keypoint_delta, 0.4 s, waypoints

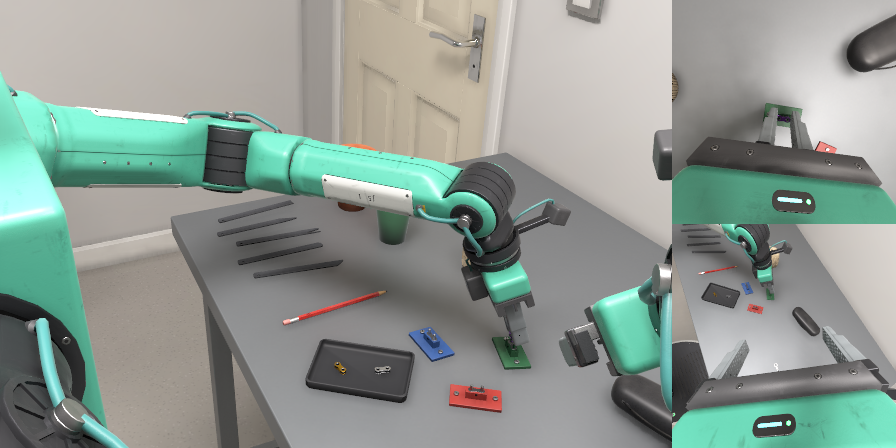R 238 324 429, 16 66 74, 94 -34 10, 110. L 246 580 759, 35 94 3, 8 0 -100, 20. Camera 623, 0 49 87, 100 -1 0

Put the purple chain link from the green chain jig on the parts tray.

R500500500500500500500500500 L481466486498502533495502493
